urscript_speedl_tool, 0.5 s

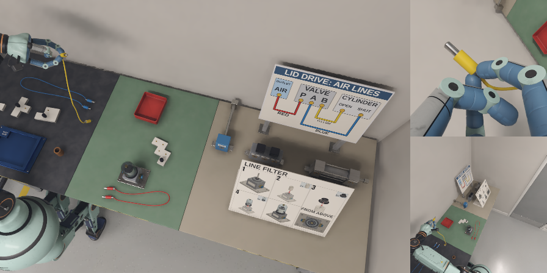R -488 872 656, 87 48 9, -49 82 29, 15, tips 0 28 101, 6 3 141, -12 0 144. Base. Camera 1408, 0 92 38, 100 0 0

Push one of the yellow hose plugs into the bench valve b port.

speedl(in_tool([-0.041, -0.072, 0.067, 0.11, -0.09, -0.03]), a=5)
rq_move(227)
set_thumb([0.000, 0.000, 0.000])
set_index([0.000, 0.000, 0.000])
set_middle([0.000, 0.000, 0.000])
set_base([0.000, 0.000, 0.000])
